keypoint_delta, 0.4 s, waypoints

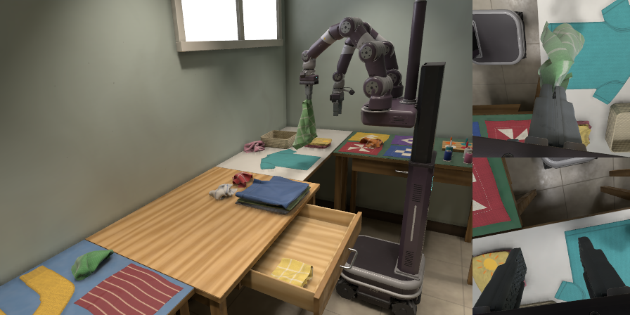R 605 409 1943, 0 100 0, -55 0 -84, 59. L 394 277 1798, 0 100 1, -71 -1 70, 2. Base. Camera 1485, -2 32 95, 100 7 0

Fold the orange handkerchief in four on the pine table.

R498500500501501501501501501 L498501501504499496497499502 B501571500
